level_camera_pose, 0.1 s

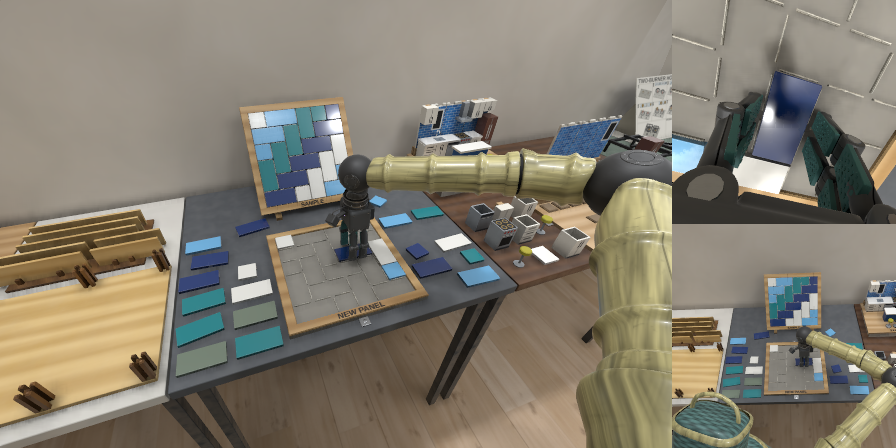R 48 582 623, 0 100 0, -32 0 95, 56. Base. Camera 622, 0 63 78, 100 0 0
R512645406500600500468500595056 B500500500

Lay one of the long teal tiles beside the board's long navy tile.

R509642404500600500468500595056
